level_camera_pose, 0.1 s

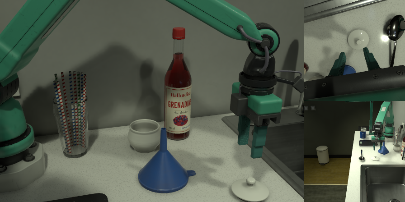R 198 360 641, -1 100 0, 25 0 -97, 45. Camera 468, 0 38 93, 100 1 0
R549590410499600500525500403045

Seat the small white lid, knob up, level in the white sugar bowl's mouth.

R551601406500600500525500403045
